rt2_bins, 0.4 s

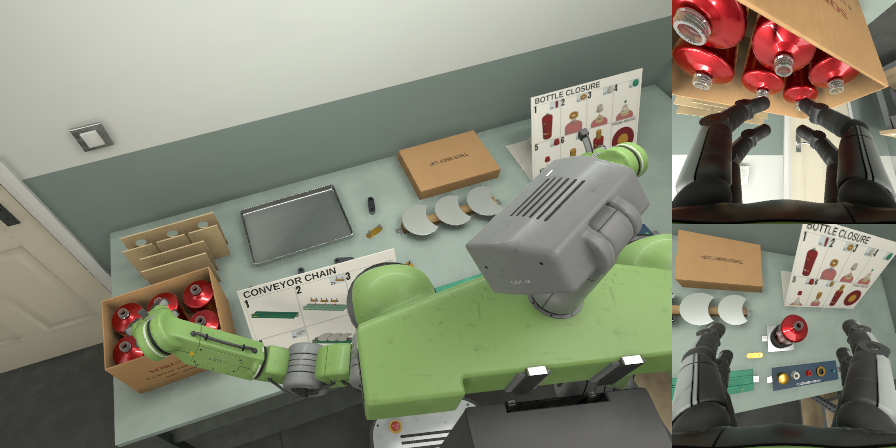R 553 -374 360, 64 -14 -75, 13 -95 29, 126, tips 18 -74 147, 18 74 147, -18 74 147, -18 -74 147. L 291 741 271, 50 45 -74, -66 75 0, 31, tips 18 24 147, 18 -24 146, -18 -24 146, -18 23 146. Base. Camera -209 272 1297, 58 -1 -82, -9 -99 -6

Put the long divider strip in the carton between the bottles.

0 128 128 128 128 128 128 0 128 128 128 128 128 128 128 128 128 128 128 128 128 128 128 128 128 128 191 128 128 128 128 128 128 128 128 128 128 128 128 128 128 128
